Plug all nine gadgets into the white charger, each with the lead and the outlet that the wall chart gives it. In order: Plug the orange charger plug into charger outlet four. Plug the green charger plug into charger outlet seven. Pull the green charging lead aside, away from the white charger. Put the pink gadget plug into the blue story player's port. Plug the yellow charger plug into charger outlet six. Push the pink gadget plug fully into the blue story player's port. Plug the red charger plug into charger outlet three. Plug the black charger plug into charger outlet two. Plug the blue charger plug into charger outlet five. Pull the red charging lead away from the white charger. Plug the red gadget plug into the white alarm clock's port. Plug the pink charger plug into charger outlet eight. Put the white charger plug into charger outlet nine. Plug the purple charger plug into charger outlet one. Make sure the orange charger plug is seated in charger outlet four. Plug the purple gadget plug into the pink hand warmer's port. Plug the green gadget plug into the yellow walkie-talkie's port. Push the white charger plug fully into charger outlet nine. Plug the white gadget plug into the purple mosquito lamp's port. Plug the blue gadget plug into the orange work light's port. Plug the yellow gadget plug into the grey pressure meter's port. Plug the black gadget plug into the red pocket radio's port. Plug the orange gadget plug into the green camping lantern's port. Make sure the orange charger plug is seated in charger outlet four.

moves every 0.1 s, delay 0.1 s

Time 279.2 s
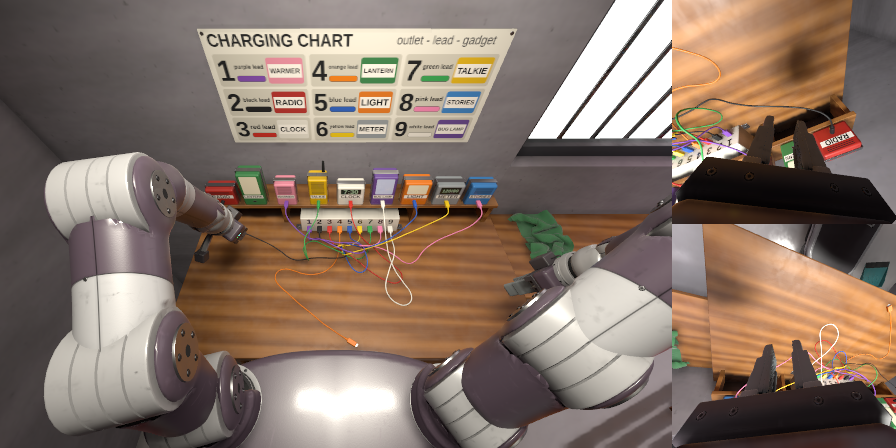C552 R605651323479595523413493450025e582542285 L433659363492590542420469551029e446550301 E500552

L515504483494510505500
L513504485495509505500
L516504483495511506500
L520503480495514507500
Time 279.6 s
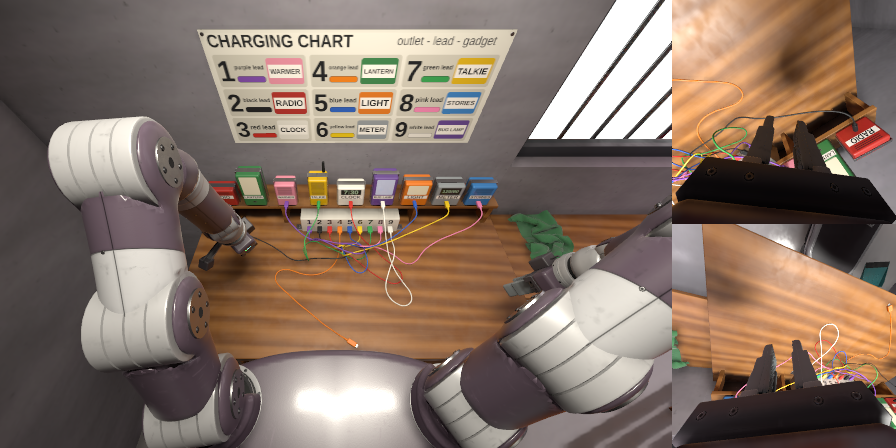C552 R605651323479595523413493450025e582543284 L440661356491593537432467566029e449545305 E500552

L526502481496516505500
L531501484497517503500
L536502487498518500500
L540504487498519497500
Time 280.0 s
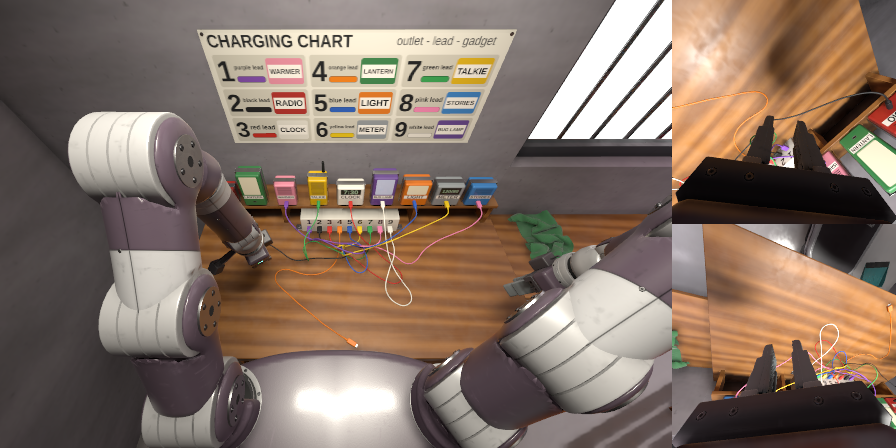C552 R605651323479595523413493450025e581543285 L454662349495594534453467582029e456544304 E500552

L539507485496518495500e512504495
L538511481495517495500
L536514477494516495500
L536519472492517495500
